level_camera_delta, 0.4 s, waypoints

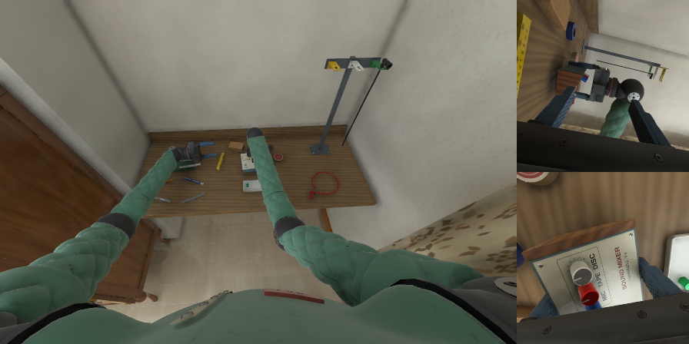R -15 859 709, 0 100 -1, 15 -1 -99, 92. L -241 765 730, 98 0 18, 0 -100 0, 78. Camera 898, 0 80 60, 100 0 0

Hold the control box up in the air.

R457441501481498497490 L501498500501499500500
